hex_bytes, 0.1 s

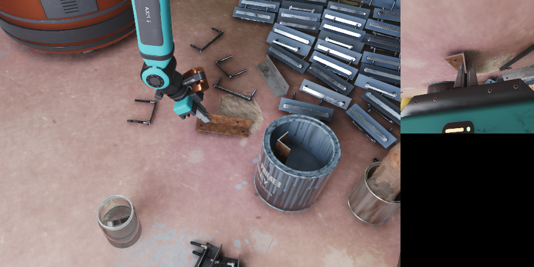R 14 839 681, 57 82 -7, 12 0 99, 3. Camera 872, 0 80 59, 100 0 0

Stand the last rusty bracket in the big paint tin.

74680276D800800800F35
